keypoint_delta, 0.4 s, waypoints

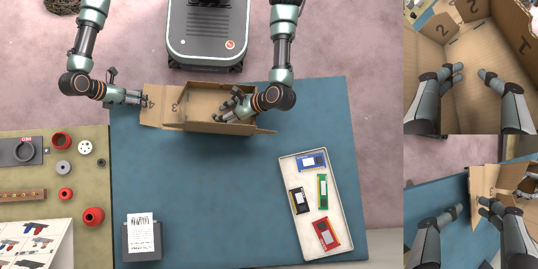R -205 1264 298, 65 76 -5, 76 -65 -6, 28, tips 0 -23 145, 12 22 147, -12 22 147. L 59 1274 266, -69 73 -4, 39 41 82, 26, tips 0 22 145, 12 -21 147, -12 -22 147. Base. Camera 2161, 0 99 15, 100 0 0

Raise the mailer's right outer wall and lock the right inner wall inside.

R548479512497503500503497500t500500500i500500500m500501500 L499511503506508516494495488t500516503i500500500m500500500 B500501500
